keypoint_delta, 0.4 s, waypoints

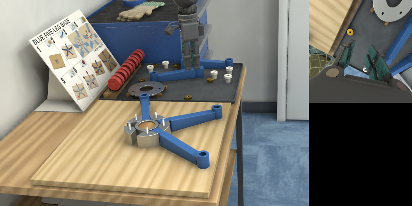R 74 531 1466, 1 100 -1, -6 1 100, 40. Base. Camera 657, -4 42 91, 99 10 0

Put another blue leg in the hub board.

R522511641489501504513500503 B500500500
